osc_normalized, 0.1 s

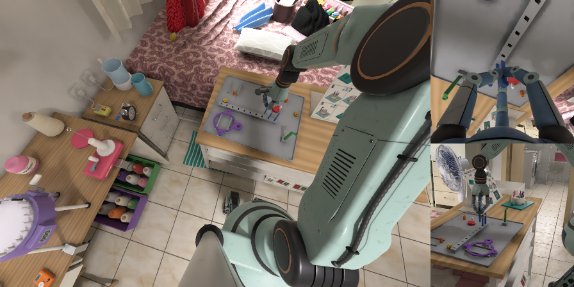R 500 85 123, 0 1 -100, 100 -8 0, 2, tips 0 -7 146, 9 5 147, -8 5 147. Base. Camera 27 225 704, 35 10 -93, 26 -96 0

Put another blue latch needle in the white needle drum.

[-0.002, -0.040, 0.088, 0.000, 0.001, 0.028, 1.00, 0.000, 0.000, 0.000, 0.000, 0.000, 0.000, 0.000, 0.000, 0.000, 0.000, 0.000, 0.000]
